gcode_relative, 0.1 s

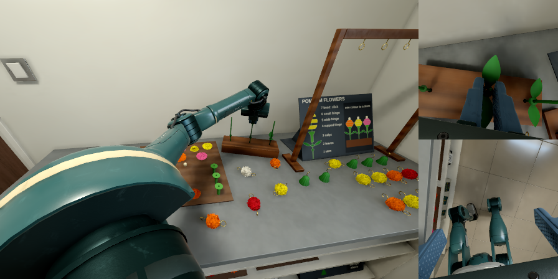R 388 -151 374, 0 0 -100, 0 -100 0, 110. L 648 509 170, 46 35 -82, 62 -78 2, 13. Base. Head 55 32. Camera 81 73 497, 49 69 -54, 82 -58 0

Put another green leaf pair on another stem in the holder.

T2 G91 G1 X-0.6 Y0.0 Z-21.6 A0.0 B0.0 C0.0 S9.4
